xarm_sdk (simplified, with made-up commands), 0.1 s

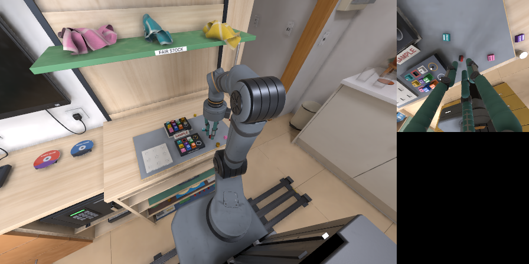R 407 -118 52, 1 1 -100, 26 -96 0, 26. Base. Head -24 48. Camera 12 136 581, 61 -28 -74, -41 -91 0
arm.set_servo_cartesian([407.3, -118.1, 52.1, -179.8, -0.4, 15.3])
arm.set_gripper_position(173)
base.move(0.0, 0.0, 0.0)
head.move(-24.2, 47.7)

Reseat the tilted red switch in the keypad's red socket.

arm.set_servo_cartesian([405.4, -126.0, 50.1, -179.8, -0.4, 17.3])
arm.set_gripper_position(80)
base.move(0.0, 0.1, 0.0)
